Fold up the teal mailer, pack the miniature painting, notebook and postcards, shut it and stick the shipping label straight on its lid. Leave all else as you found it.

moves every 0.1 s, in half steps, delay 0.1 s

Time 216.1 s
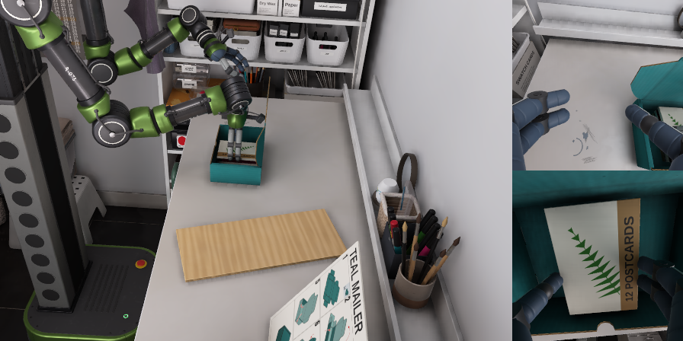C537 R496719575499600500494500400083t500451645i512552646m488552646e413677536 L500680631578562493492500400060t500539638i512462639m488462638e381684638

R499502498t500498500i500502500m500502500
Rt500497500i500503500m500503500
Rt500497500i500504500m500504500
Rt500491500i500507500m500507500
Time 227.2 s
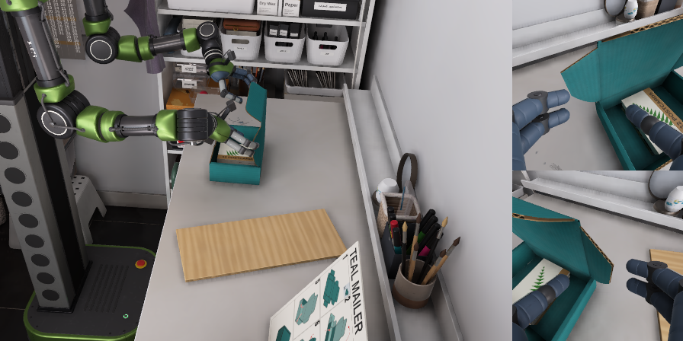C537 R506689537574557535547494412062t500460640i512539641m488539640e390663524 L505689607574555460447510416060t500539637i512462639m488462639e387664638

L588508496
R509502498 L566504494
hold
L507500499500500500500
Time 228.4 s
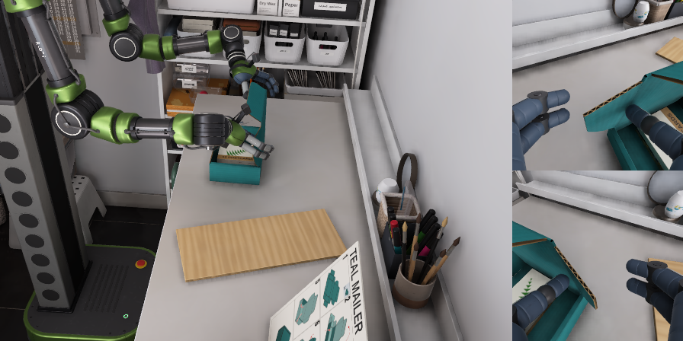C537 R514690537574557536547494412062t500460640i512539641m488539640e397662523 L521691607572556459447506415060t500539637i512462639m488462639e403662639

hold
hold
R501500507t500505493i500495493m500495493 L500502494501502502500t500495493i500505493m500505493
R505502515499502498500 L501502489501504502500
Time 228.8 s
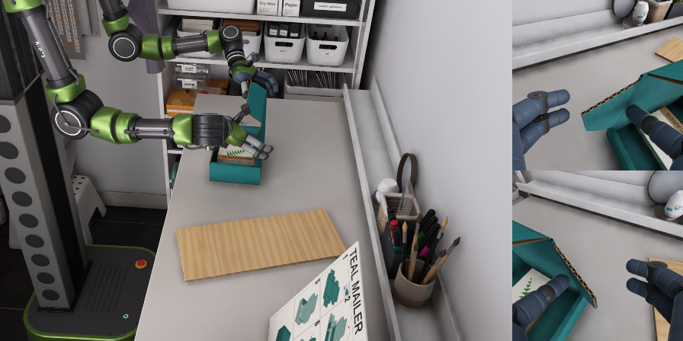C537 R514690537574557536547494412062t500460639i512539641m488539640e397662523 L520690607572556459447506415060t500539637i512462639m488462638e403662639

R508504519t500504493i500496493m500495493 L503502485503506500500t500495493i500504493m500504493
R510504521t500504495i500496495m500496495 L503502485503508500500t500499500i500499500m500499500
R510502521500502500500t500501500i500499500m500499500 L503500485503508500500t500496499i500503499m500503499
R507502520499506498500t500505498i500497499m500497499 L503502485
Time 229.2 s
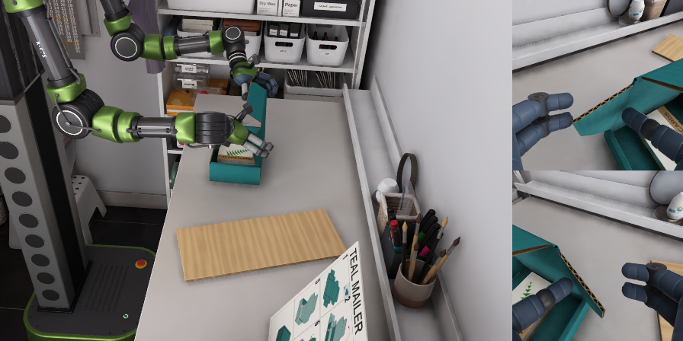C537 R516691540575557535546493411048t500466631i512532632m488532632e397662523 L521691604570557457444507418050t500534631i512467632m488467632e405661639

R500502516502526496500i500496499m500496499 L498502486497482497500t500496498i500505498m500505498
R493502514503548492500i500497498 L492502488496456493500t500500499i500501499m500501499
R485502510503568492500i500498498 L482502491495434491500t500495498i500504499m500504499
R478500511503578492500t500502499i500502499m500498499 L476498494495422491500t500499500i500501500m500501500
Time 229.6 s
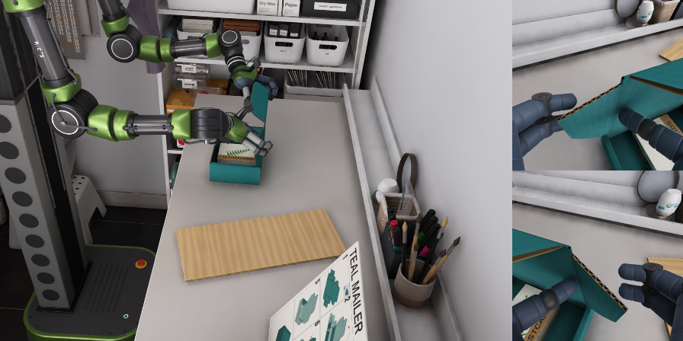C537 R517692542581555521529493405041t500470630i512529631m488529631e393663525 L522692602576555467456508411043t500530629i512471631m488470631e402662638

R476498512503582495500t500501500i500502500m500499500 L474498491493418495500t500500501i500499500m500501500
R477498517505580496500t500502500i500497500m500498500 L474500485496418498500t500499501i500502500m500503500
R478498529504568499500t500504500i500495500m500499500 L472500474496430501500t500496500i500505500m500506499
R477498541503550500500t500505500i500495500m500500499 L470500462497450500500i500505500m500501499
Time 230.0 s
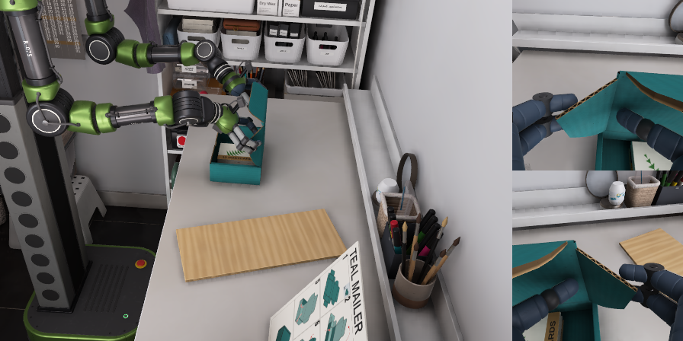C537 R513692544582554482482495402039t500472629i512529631m488528631e379664528 L517692601584554505502506400039t500527629i512472630m488470631e388664637

R476498546499512498500t500505500i500495500m500500499 L469498458500488497500t500496501i500505500
R477498544496474495500t500496500i500503500 L469498461503526495500t500499501i500501500m500502499
R479500513496444495500t500491500i500507500m500501499 L478500490502554496500t500501500i500499500m500503499
R487498479500432497500i500507499 L490498522499568498500t500506500i500496499m500501499
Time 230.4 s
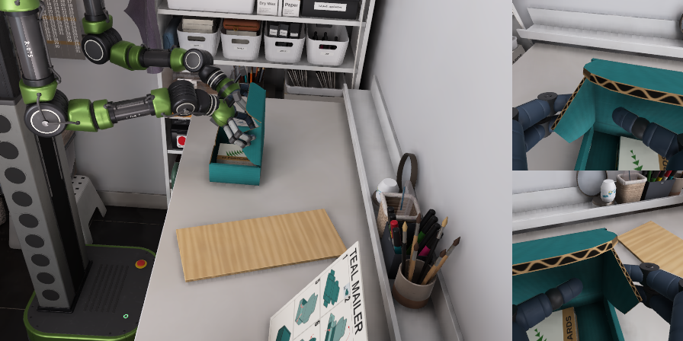C537 R509692550582553478478494403038t500474629i512528631m488531631e376664527 L513692595584553509506507400035t500524630i512474631m488469631e384664637

R495494470503444497500i500505499 L500492531496556498500t500508500i500495499m500499500
R502492480i500502500 Lt500507500i500495500
Ri500499500 Li500496500m500499500
hold
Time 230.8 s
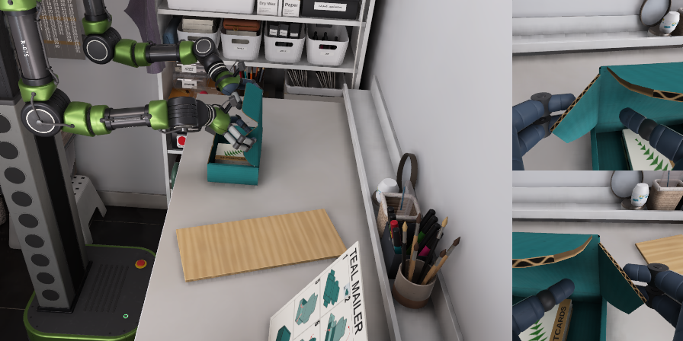C537 R509692547585552503507495400048t500468629i512533630m488533630e376664527 L513692599584552483477506403045t500532629i512470631m488469631e385664637

Rm500499500
hold
hold
R497498500
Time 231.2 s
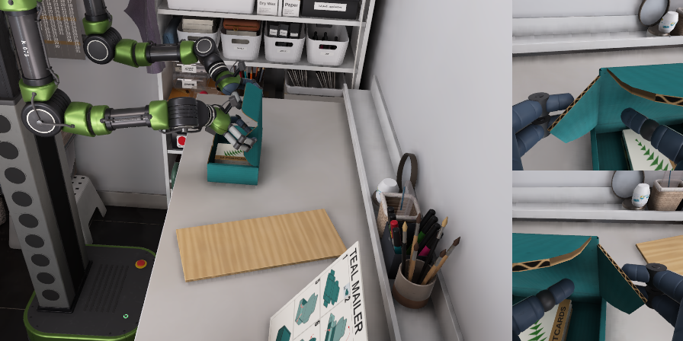C537 R509692547585552503507495400047t500467629i512532630m488532631e376664528 L513692599584552483477506403048t500533629i512468630m488468631e385664637

R496498501m500498500 L496498501
Lm500501499
Lm500501500
hold
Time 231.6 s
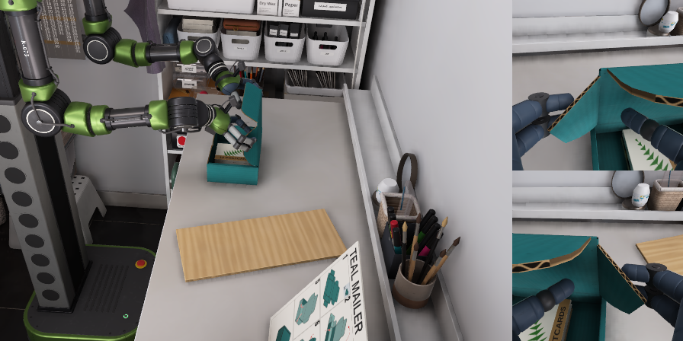C537 R508692547585552503507495400047t500467629i512532630m488532631e376664528 L513692599583552483477506403048t500533629i512468630m488468631e385664637

hold
hold
R482498482501478504500t500496504i500503504m500502504 L483498520501520504500t500503504i500497504m500497504
R463498463501460510500m500503504 L466498540501538510500
R445494455503458513500 L447494548499538514500t500503503
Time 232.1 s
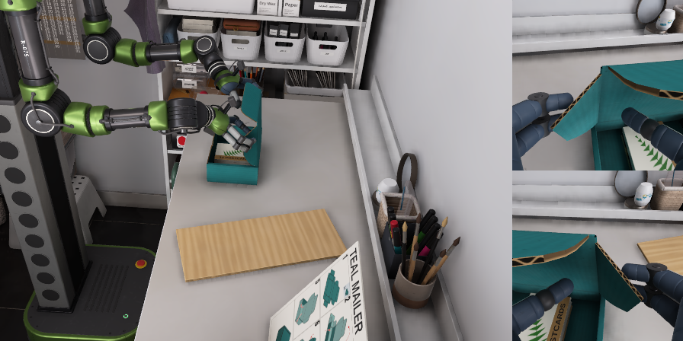C537 R507692546584553509513495401051t500465631i512533632m488533633e376664528 L511692600582554479471506404051t500534631i512466633m488466633e385664637

R435488464507472515500 L434488540495522515500
R428474483514504517500 L427472523487492519500
R428458501520532520500 L429454506481466524500
R441432514528546526500 L441428492475454529500
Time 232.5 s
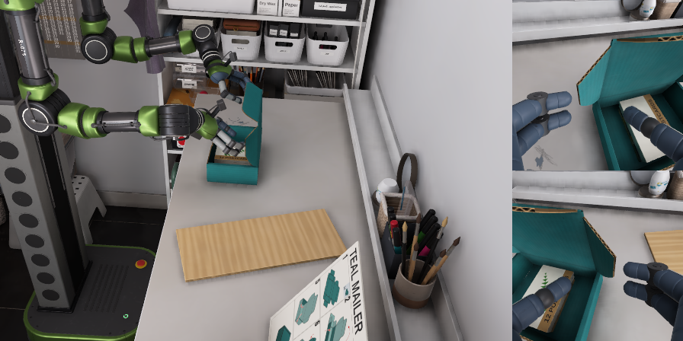C537 R496690541577560521524503403054t500463633i512535634m488535635e374664528 L501689606574560469463498407054t500536633i512465634m488465635e381664638

R462412517533544530500 L461410488470456536500
R487404516539542533500 L488406486467458539500
R512414511538542536500 L518418487467456541500
R546438505538548538500 L553442489470448544500
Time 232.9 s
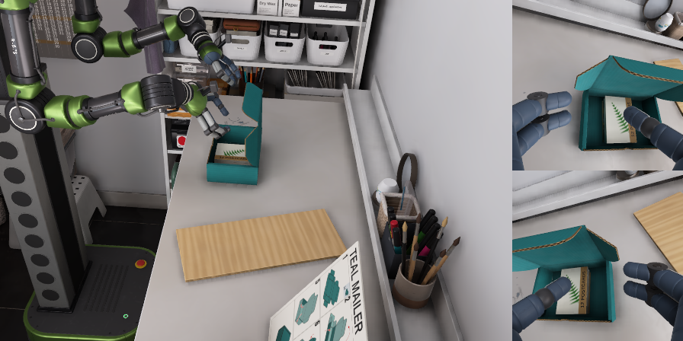C537 R490675543570570514496523403054t500463633i512535634m488535635e367664529 L494675604567571477492476403054t500536633i512465634m488465635e375664638

R577464498535552541500 L582466491472446547500
R591492496531540542500 L590494492478466545500
R590512497527516540500 L586516490481494540500
R578536499523484536500 L573540490485528531500
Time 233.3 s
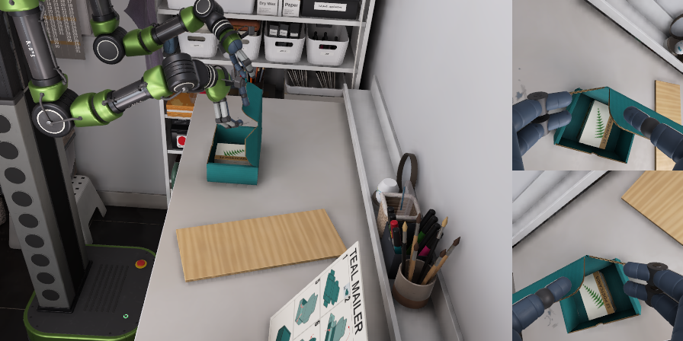C537 R502670543554583512463537414054t500463633i512535634m488535635e383664527 L507670603551584481524464410054t500536633i512465634m488465635e393664637

R565550502521460527500 L562548489487548524500
R541538502514464517500 L540536495489542515500
R518518500508478506500
hold
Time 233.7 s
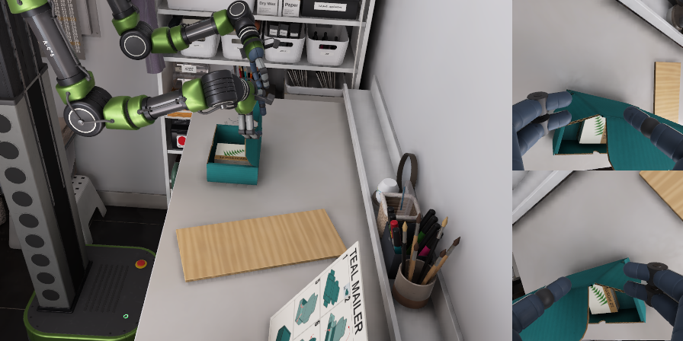C537 R513678544537588530472541413054t500463633i512535634m488535635e404661524 L518678601533588465510460409054t500536633i512465634m488465635e413659637

hold
hold
hold
hold
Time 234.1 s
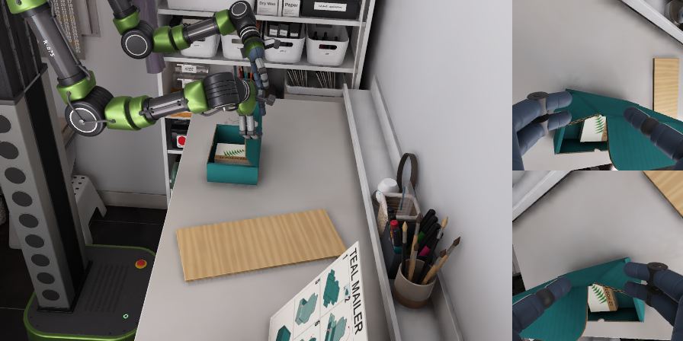C537 R512678544537588531474542413054t500463633i512535634m488535635e405660523 L517678601532588464508459409054t500536633i512465634m488465635e414658638

R503502500 L504502499
R503500500 L504502499
R500500500
hold
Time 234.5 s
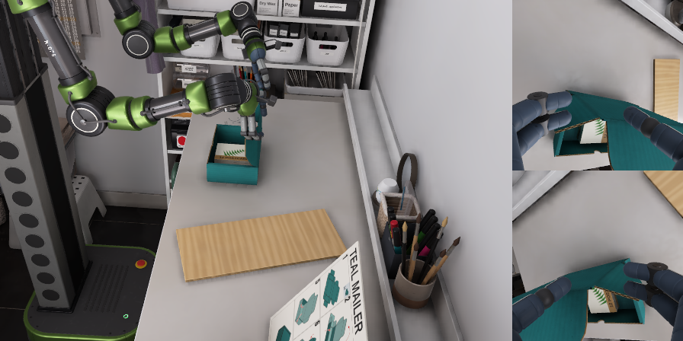C537 R513678543536588531474541413054t500463633i512535634m488535635e406660523 L518678601532588464508459409054t500536633i512465634m488465635e415658638

R497498500
hold
hold
R498516501 L496516498
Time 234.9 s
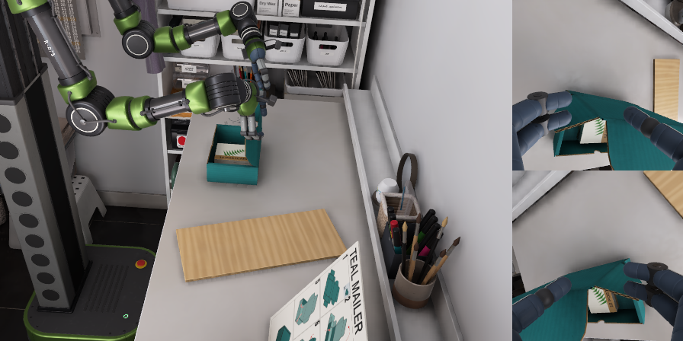C537 R513678543537588531474542413054t500463633i512535634m488535635e406660523 L518678601532588464508459409054t500536633i512465634m488465635e415658638

R494530502 L493530495500496503500
R481532506505510503500 L478532493494484508500
R467522510512524508500 L464522491490470513500
R452514517522538513500 L450514488480458517500
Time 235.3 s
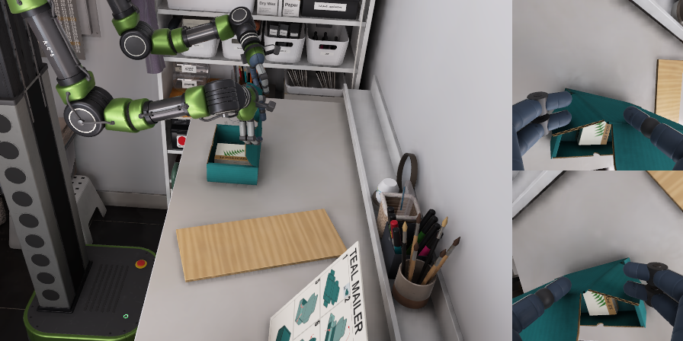C537 R512683544536588531471543414054t500463633i512535634m488535635e404660524 L517683600531588464514458410054t500536633i512465634m488465635e413659637

R446510523526542512500 L443512486476454518500
R443512525526532506500 L439514484474466509500
R445514525521516497500 L442514484477482501500m500501499
R463512518515506495500 L458512488483494496500m500502499
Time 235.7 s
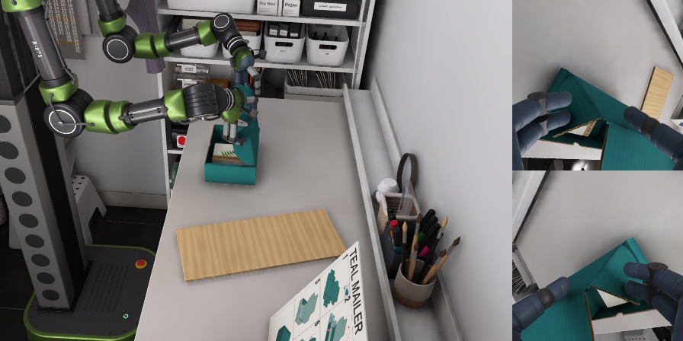C537 R503685548538585536451551430055t500463633i512535634m488536635e391663526 L507685597532586460538449422055t500536633i512465634m488464635e400663637

R482508510 L479508494492498497500
L495504497
R498502501502500499500m500498499
hold
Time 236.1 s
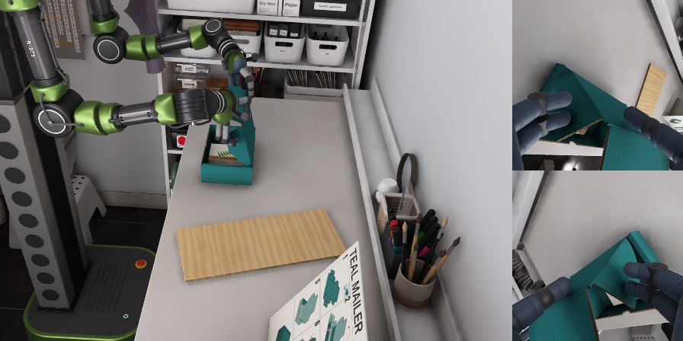C537 R500686549540583539451555433055t500463633i512535634m488536635e385664527 L504686596535583456538445426055t500536633i512465634m488464634e392664637

Lm500502501
R493498501m500498500 L493498498500500500500
R480500501497500503500 L480498496501496502500m500503501
R466502503497500505500 L465500490503494503500
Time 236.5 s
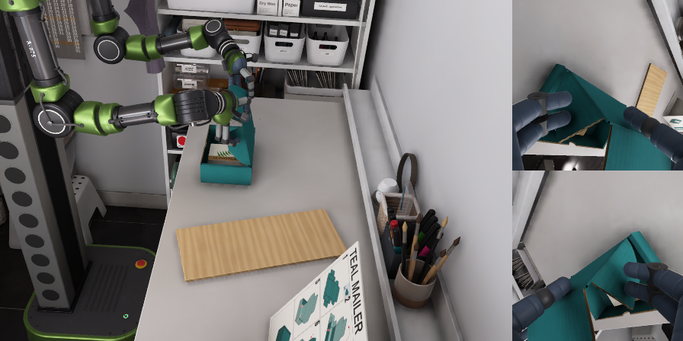C537 R500686549541583539452556433054t500463633i512535634m488536634e384664527 L503686596534583456538445426054t500536633i512465634m488464635e392664637

R457510508497494500500 L453508488503498500500
R449518512501486492500 L446514486500506494500
R448528513503478485500 L444526487498516488500
R451532513503474482500m500498501 L447532490495522485500
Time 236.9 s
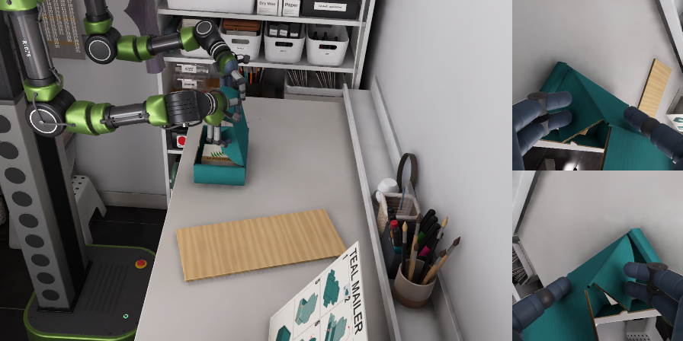C537 R493688550540583540456555430054t500463633i512535634m488535634e379664527 L496688594535583457538446425054t500536633i512465634m488465635e385664638

R457538511501474483500 L452540493496528483500
R460542508499472483500t500501501 L455544496499530483500
R461546507495472485500 L458546497501530483500
R464550507491472487500 L462548498505528485500
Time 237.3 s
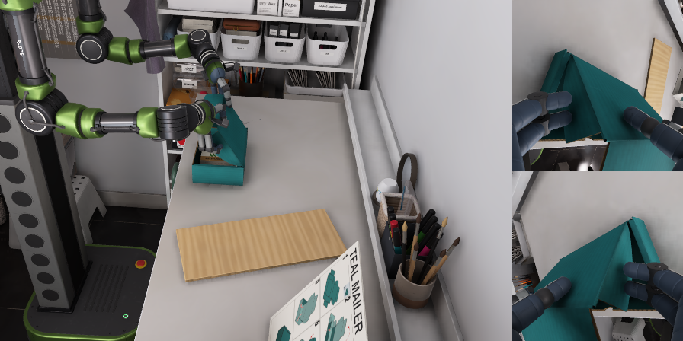C537 R485695552541578547474559424054t500463634i512535634m488535635e373664528 L487695593536579451519442421054t500536633i512465634m488466635e379664638

R468552506481472490500t500501500 L466550497515528487500m500501499
R475550505474474494500m500497500 L473550496525528489500
R485536505478480495500 L482536497523522493500
Rm500497499
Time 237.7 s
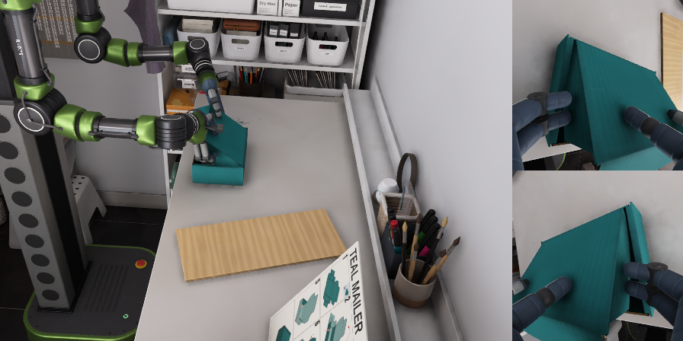C537 R480703553538581544490551415054t500464634i512535634m488536635e372664529 L482703593534581453501449414054t500536633i512465634m488465635e377664638

R497506503494496500500t500501500 Lm500501500
Rm500496499 Lm500499500
Rm500496499
hold
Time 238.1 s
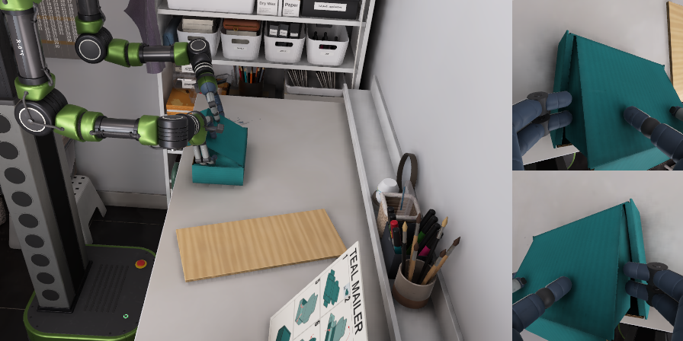C537 R480705553537582543493548413055t500463634i512535634m488536635e372664528 L482705593533583455498452412054t500536633i512465634m488465634e378664638

Rm500495498
hold
Rt500502499 L496498501t500499500
hold
Lt500499500
Lt500499501
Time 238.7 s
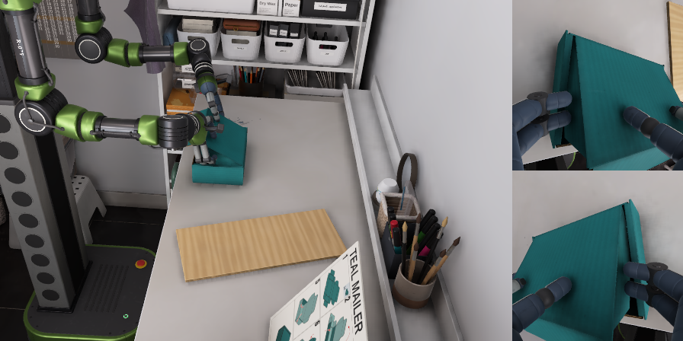C537 R480705553537582543493548413054t500464633i512535634m488535634e372664528 L481705593533583455498452412054t500536633i512465634m488465634e377664638

R497498500t500502500
hold
L494488502502500499500t500498500i500501500m500502500
L487468509503502497500t500495498i500504499m500505499
L483450504517518483500t500491497i500507499m500507499
L482446491539544459500t500492497i500507498m500507498
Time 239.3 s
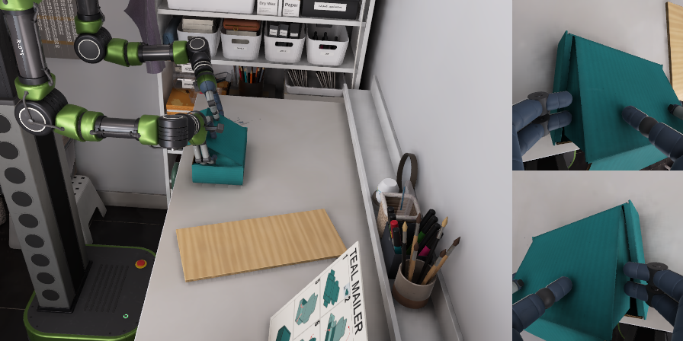C537 R480705553537582543493548413053t500464633i512535634m488535634e372664528 L481703593533583455498453412051t500534634i512466634m488466634e376664638

Rm500496500 L486450478557566441500t500504500i500497500m500497500
L490466479548554451500t500503498i500499497m500500497
Rt500501500 Lt500506499i500496499m500497498
Rm500497500 L497494497509510492500m500498499
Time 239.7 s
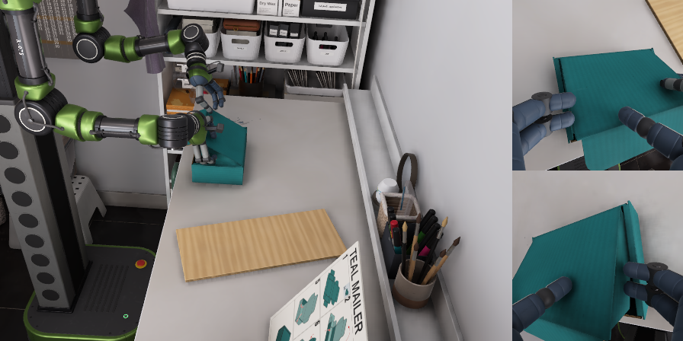C537 R480705553537582542493548413053t500464633i512535634m488534634e372664528 L479694591544583466462483409046t500531631i512469633m488469633e376664639

hold
hold
R497498503m500498500 L495488494517520483500
L493480485534542463500t500499500m500501500
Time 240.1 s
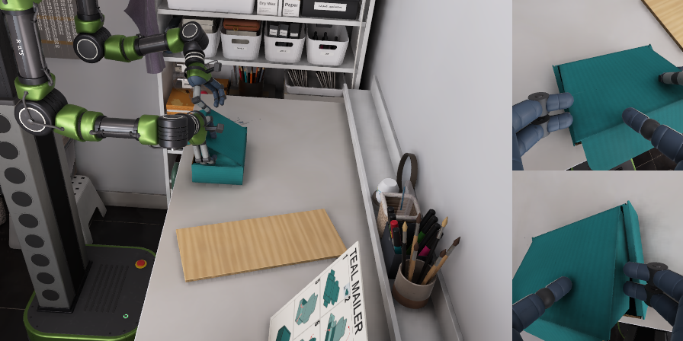C537 R480705553537582542493548413053t500464634i512535634m488534634e372664528 L479694591546583467458488410050t500534630i512467632m488467632e377664639

L486472475553562442500t500497499i500502499m500502499
R497500503m500498500 L477474467561574430500t500498499
L462484456560582422500t500497499
Rm500499500 L449498446556588418500t500500499
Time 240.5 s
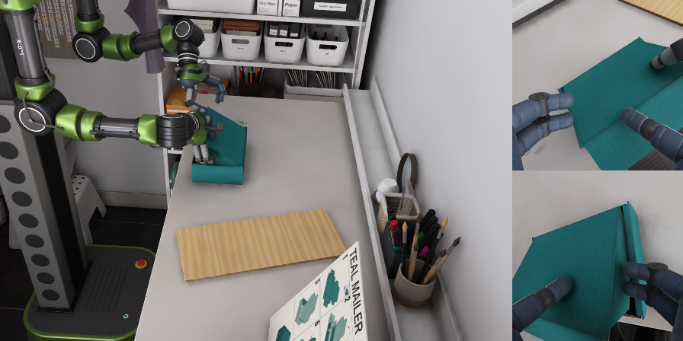C537 R480705553537582542493548413053t500464634i512535634m488534635e372664528 L477690587560575472434526429047t500532630i512468631m488468631e375664640

L441508440552592416500t500501500
L439514441549590419500
L453524451539574432500
L472534464529554451500
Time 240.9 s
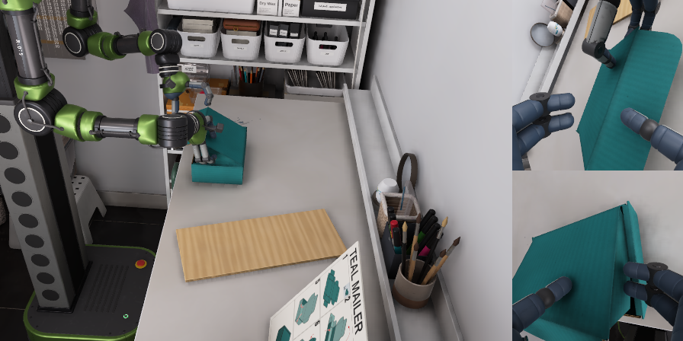C537 R479705553537582542493548413053t500464633i512535634m488535635e372664528 L469690577573553457436575483047t500532629i512469631m488469631e366663647

L495538478516532473500
R502498499 L512536490508514491500
R514480483500496500500 L514524498
R531464471500488497500 L508512501501500502500t500500501
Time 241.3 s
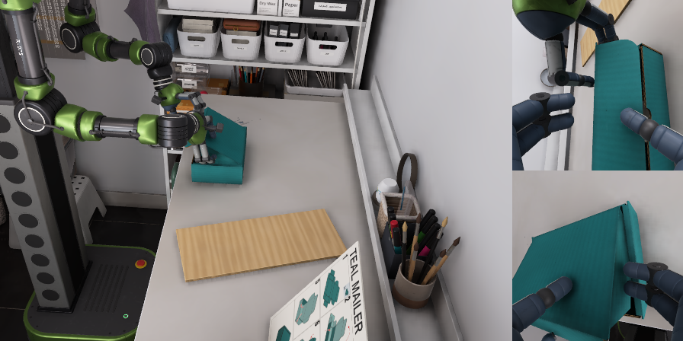C537 R479705553537583542493548413053t500465633i512535634m488535635e372664528 L466696572571543445453588508046t500532629i512469631m488469631e364662650

R556464486505464493500t500499500m500500499 Lt500501501
R577478516508440491500m500501500 L500502500
R592490540511422488500
R594496554510420487500
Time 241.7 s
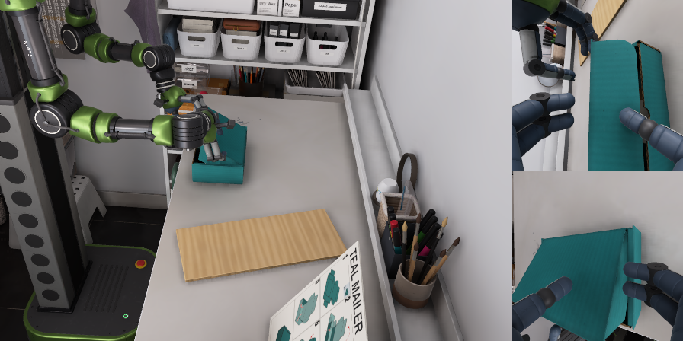C537 R487700552532580550510550414053t500464633i512535634m488534634e387664526 L467697572571544445452587509045t500531629i512469631m488469631e365662649

R588506569508440491500
R577520584503466495500 Lt500502501
R559536591502486499500
R541548586
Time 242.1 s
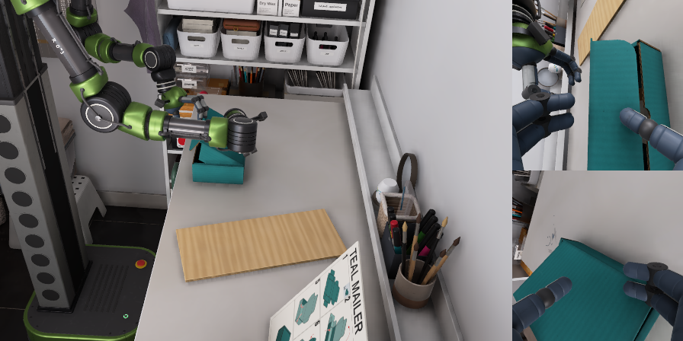C537 R503701563514576563544553427053t500464633i512535634m488534635e417655523 L468698572571545446452587509046t500531629i512469631m488469631e365662649

R518558564
R494560539 Lt500502500
R479544518
R472524508
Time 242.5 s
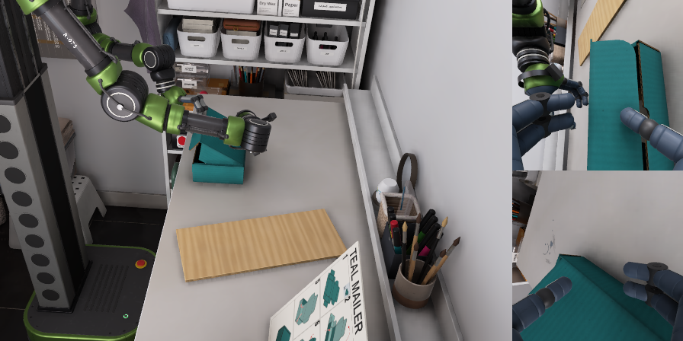C537 R508710575513576564545553428053t500464633i512535634m488534635e427651527 L468697572571544445452587509046t500532630i512469631m488469631e365662649

R477508501
hold
hold
hold
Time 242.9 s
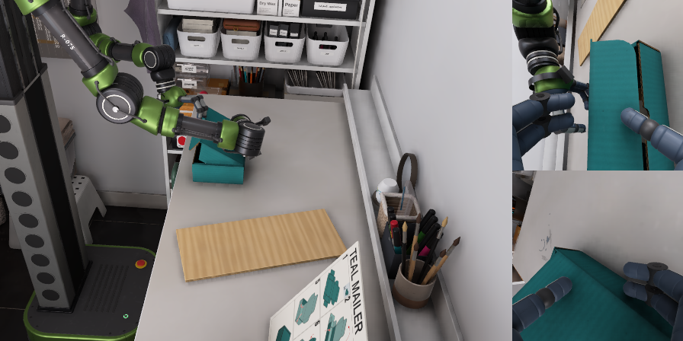C537 R504713576513576564545553428053t500464633i512535634m488534635e423653528 L468697572571544445452587509047t500532629i512469631m488469631e365662649

R498498501
L500500500
L508508501501500504500t500497499i500502499m500502499
L520516502502498512500t500494498i500505498m500504499
L530520501503498521500t500491497i500507498m500507498
